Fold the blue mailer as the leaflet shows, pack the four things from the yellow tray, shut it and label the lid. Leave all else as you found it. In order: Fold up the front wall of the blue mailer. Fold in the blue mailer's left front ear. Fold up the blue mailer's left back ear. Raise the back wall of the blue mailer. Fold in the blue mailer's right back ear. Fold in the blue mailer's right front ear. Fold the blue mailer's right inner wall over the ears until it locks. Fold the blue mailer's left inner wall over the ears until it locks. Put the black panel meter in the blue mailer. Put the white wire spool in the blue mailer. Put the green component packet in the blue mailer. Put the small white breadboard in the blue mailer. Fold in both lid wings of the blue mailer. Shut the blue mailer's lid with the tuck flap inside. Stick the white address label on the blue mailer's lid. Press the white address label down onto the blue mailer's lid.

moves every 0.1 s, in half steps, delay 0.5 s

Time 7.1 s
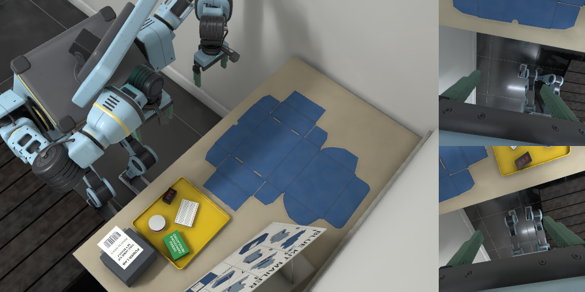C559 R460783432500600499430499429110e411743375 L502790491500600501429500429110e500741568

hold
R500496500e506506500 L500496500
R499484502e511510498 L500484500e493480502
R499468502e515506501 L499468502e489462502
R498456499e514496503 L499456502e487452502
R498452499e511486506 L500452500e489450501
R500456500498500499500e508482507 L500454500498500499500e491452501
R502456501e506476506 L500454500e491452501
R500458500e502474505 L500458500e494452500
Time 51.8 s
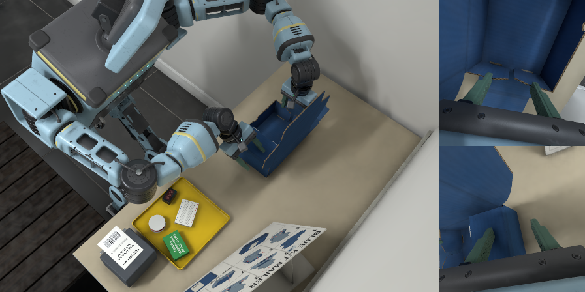C559 R541815426558579483437531429058e458765378 L575816475500600500423500564070e545748543

R504532499478500522500
R503536499483500519490
R498538493487500514490
R499540496492498510496
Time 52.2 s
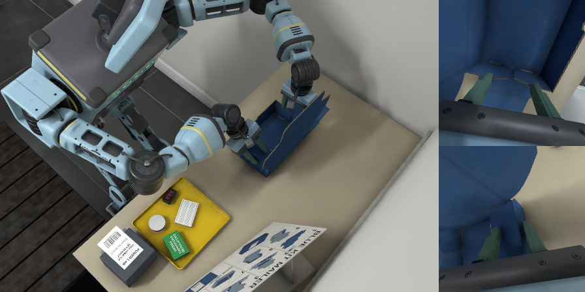C559 R546818430553582477435522427041e464765387 L575816475499600500423499564070e545748543

R499536491
R497536490501500503496
R498528489
R498520489499500502480
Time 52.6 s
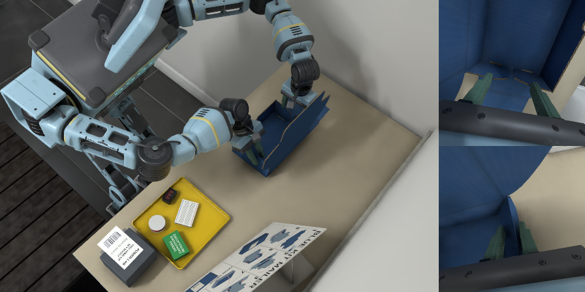C559 R545823429542583465433503426026e467765396 L575816475500600500423499564070e545748543

hold
hold
hold
hold
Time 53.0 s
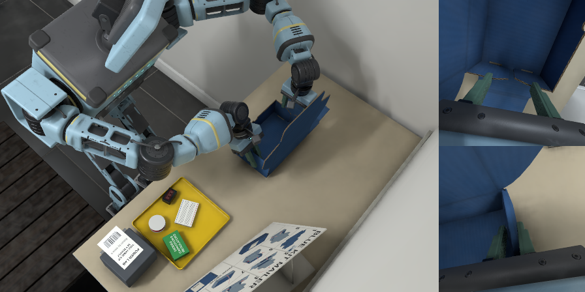C559 R544828429542584464433501425020e467767396 L575816475499600500423499564070e545748543

hold
R504506495502502501500
hold
hold
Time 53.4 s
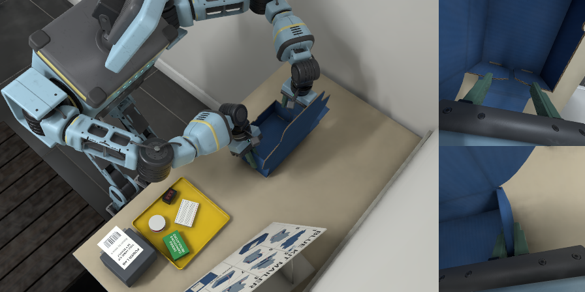C559 R543829428541583463434500425008e467767395 L575816475499600500423499564070e545748543

hold
R504512495502502501508
R504518495 L502538505505500504507
R504528495 L502526505
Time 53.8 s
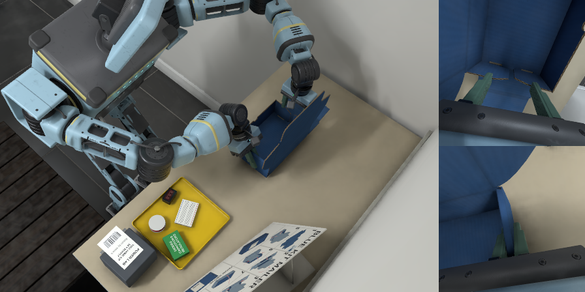C559 R543829428541583463434500425008e467767395 L575816475499600500423499564070e545748543

R504538495 L503514503504500506500
R504546495 L503512503
R504554495502502501508
R504550493
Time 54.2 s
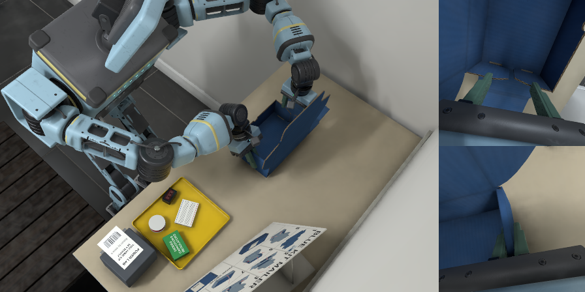C559 R543829428541583463434500425009e467767395 L575816475500600500423500564070e545748543

hold
hold
R507528492493500496492
R507516492491500497500 L504508501501500503491
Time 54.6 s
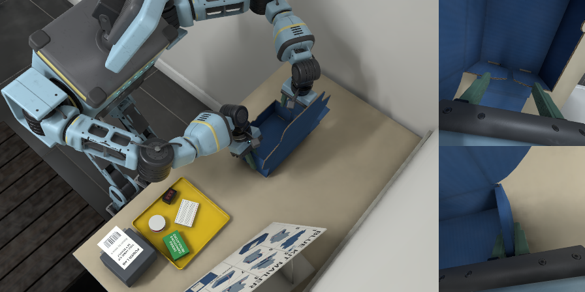C559 R543831428539585465433500426010e467768396 L575816475498600501423498564077e545748543

R507512492 L503488503e500488500
R506512489 L499466504502494501491e497478503
R498512474 L496464507501468498500e495482513
R494512456 L499480510499440497491e495492520
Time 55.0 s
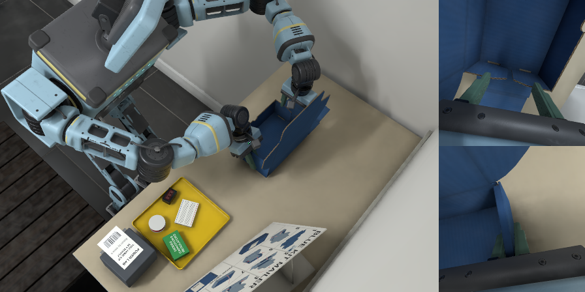C559 R543831428538586466433500426009e467768396 L575816475498600501423498564076e545748543

R487514439 L510502508499428497500e499500510
R483512426 L523506495499426497491e502498494
R480512417 L534514482499424497500e507500473
R479512413 L543520473501424498491e511502457
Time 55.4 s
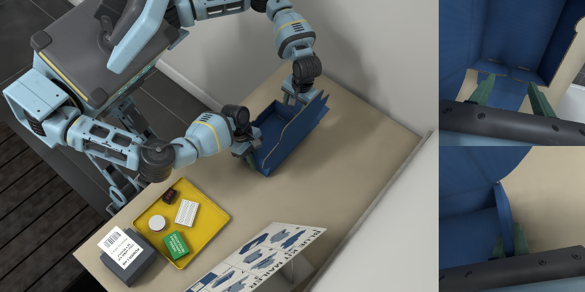C559 R543831427538585465433499425009e467768395 L574810476499600501418498557060e544745545

R478512412 L548524470500424500500
R478512412 L548522470500426500491
R478512416 L544526471498428499500
R480512423 L539536473499430497491
